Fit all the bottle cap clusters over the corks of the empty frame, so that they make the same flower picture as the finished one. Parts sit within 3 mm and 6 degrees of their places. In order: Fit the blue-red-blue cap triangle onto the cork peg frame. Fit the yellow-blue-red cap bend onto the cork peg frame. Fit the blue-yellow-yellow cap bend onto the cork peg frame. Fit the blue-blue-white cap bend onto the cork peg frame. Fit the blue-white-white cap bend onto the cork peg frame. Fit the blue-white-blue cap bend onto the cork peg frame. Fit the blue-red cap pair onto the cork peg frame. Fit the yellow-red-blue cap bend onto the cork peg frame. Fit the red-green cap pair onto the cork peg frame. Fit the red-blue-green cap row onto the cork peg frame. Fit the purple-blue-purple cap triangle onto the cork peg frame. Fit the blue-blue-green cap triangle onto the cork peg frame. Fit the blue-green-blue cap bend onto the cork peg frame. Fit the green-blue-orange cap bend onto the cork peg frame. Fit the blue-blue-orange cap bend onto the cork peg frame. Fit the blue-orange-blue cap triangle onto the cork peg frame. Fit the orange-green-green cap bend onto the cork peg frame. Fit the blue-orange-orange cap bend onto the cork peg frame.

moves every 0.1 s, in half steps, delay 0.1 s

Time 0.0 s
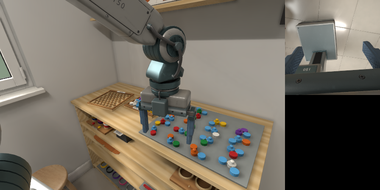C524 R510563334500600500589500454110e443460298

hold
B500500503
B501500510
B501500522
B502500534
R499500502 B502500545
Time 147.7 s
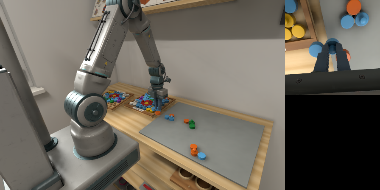C524 R511607449500600500565500424012e482476408

R387500577500540500500
R388500578500540500500
R387500579500540500500
R387500579500540500500
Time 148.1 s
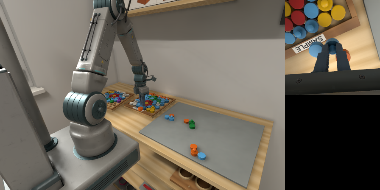C524 R488607465500600500542500409012e468477418

R388500578502540501500
R388500578502540501500
R388500578500540500500
R387502579500540500500
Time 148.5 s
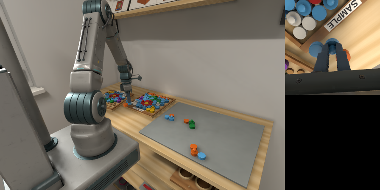C524 R465607481500600500515500401012e453480427

R391504575500536500500
R400508570500530500500e443536535
R427514551502522501500
R457518532502514501500
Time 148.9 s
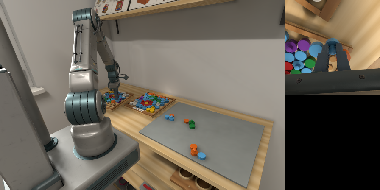C524 R442607496500600499491499400012e438487434

R481514513
hold
hold
hold
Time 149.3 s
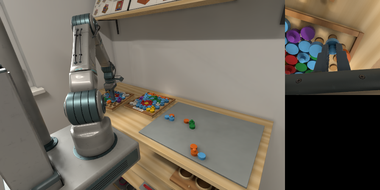C524 R436610500500600500484500401012e435490437

hold
hold
R501514498
R501528498
R500534500
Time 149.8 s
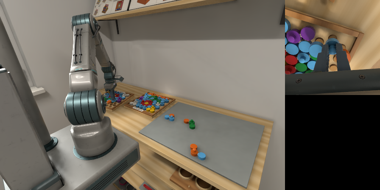C524 R436610500500600500485500401012e435490438

R499528502
R500522500500502500500
R500516500
hold
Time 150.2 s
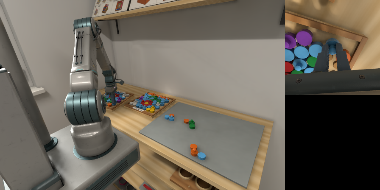C524 R436617500500600500484500401012e435494441

hold
hold
R501500498500500500510
R501500498500500500508
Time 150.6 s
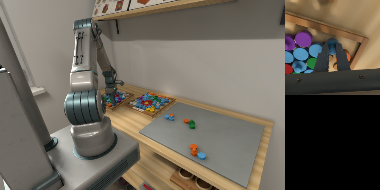C524 R436618500500600500484500401012e435494441

hold
hold
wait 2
R500472500
R505448497
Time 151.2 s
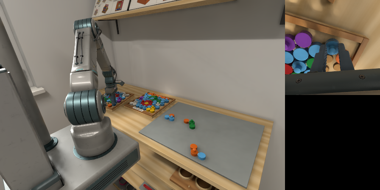C524 R437618500500600500484500401020e435494441

R528450482500506500500
R558476463500512500512
R587494448500518500500
R602498437500522500500
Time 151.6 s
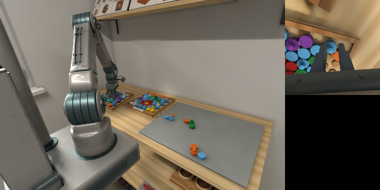C524 R442610497500600500480500402026e438488436

R607498431500524500500
R610498431498524499500
R610498431498524499500
R610500431500522500500
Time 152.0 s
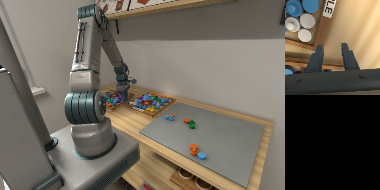C524 R463610484500600500465500406032e448483431

R608500432500522500500
R608500432500524500500
R608500432498524499500
R608500432500524500500
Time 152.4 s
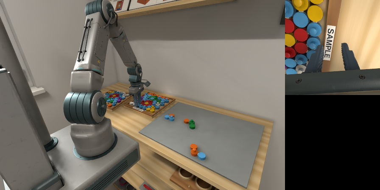C524 R485610470500600500450500413032e459480426

R608500432500524500500
R610500431500524500500
R610500431498522499500
R607502434498522499500
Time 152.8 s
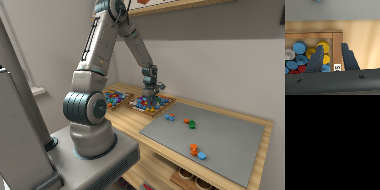C524 R507610457500600500436500423032e471479421

R597506439500522500500
R585512447500518500500
R559520461500512500500
R535526477500508500500
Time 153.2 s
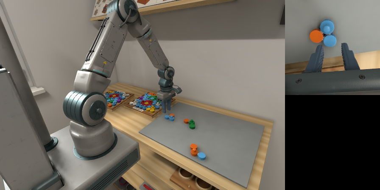C524 R527611444500600500426500433032e482482417

R515520492
hold
hold
hold
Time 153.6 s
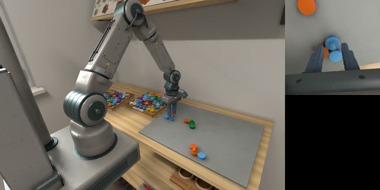C524 R532615441499600500423500436032e487485418

hold
R500516500
R500532500
R500530500
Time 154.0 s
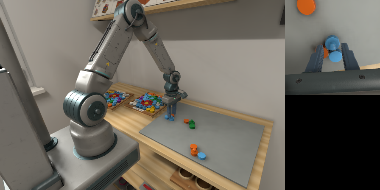C524 R532616441500600500424500436032e487485418

R500514500500500500467
R500504500
hold
R500504500
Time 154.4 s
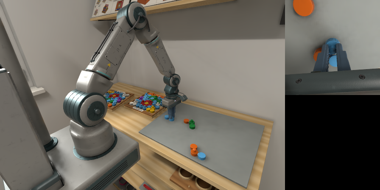C524 R532619441500600500423500436012e489487420

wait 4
R499474502500498500500
R492448506500494500500
R465434523500476500500
R435444539500454500500
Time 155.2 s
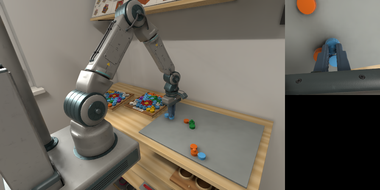C524 R532614442500600500425500434012e487484418

R408464558500434500500
R393482566500424500500
R385496570500420500500
R385498572500420500500e461494511
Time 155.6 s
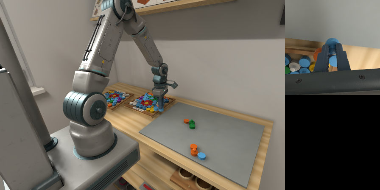C524 R515606452500600500456500410012e476478416

R385500572500420500500
R385500572502418501500
R383500571502418501500
R385500570500418500500
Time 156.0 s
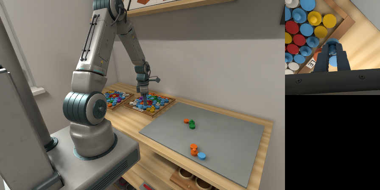C524 R492606466500600500512500401012e468477420

R386500571500420500500
R386500571499420502500
R385498572500420503500
R386500571502420501500
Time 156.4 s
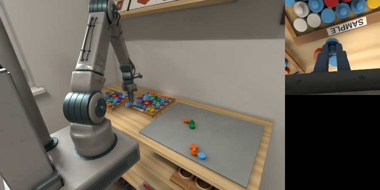C524 R468606480500600499563499423012e461480425

R386500571502420501500
R386500571502418501500
R385500572502418501500
R385500572502420501500
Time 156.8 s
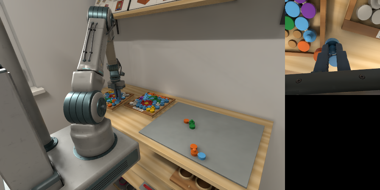C524 R445606495500600500595500469012e455486433

R385500572502420501500
R386500571502420501500
R386500571502420501500
R388500569502420501500
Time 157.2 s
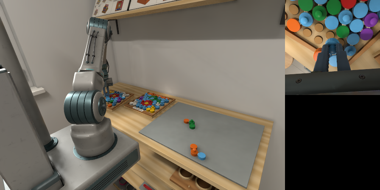C524 R422606509500600500597500525012e448496443

R397504564503426500500
R412510556503438500500
R438516539502456501500
R462518523500472500500
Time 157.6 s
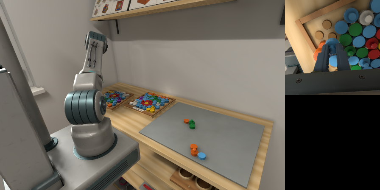C524 R401607522500600500572500569012e439511452

R484512510
hold
R502500501502500501500
hold
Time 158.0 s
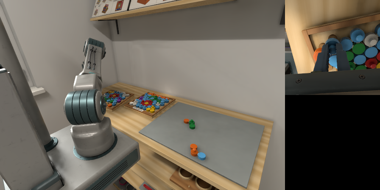C524 R395610525501600500563500578012e435517454

hold
R501514498
R501528498
R501536498
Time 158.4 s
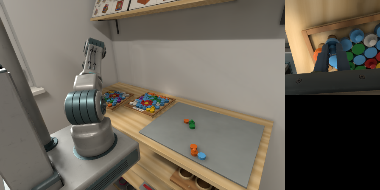C524 R396610525500600500563500578012e435517454

R500530500
R500522500
R500516500
hold
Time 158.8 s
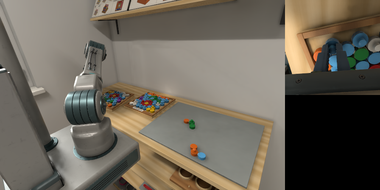C524 R396617525500600500563500578012e435520456

R501502498
hold
hold
R500500500500500500510
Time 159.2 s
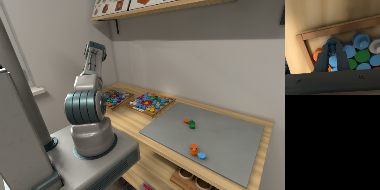C524 R396618525500600500563500578012e435521456

R500500500500500500508
hold
hold
hold
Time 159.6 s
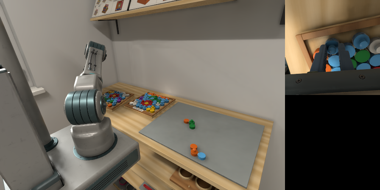C524 R396618525500600500563500578020e435521456

hold
R501472498
R507448495500502500500
R533448481500510500500
R562474461498520499511
R592492445498530499500e563434470
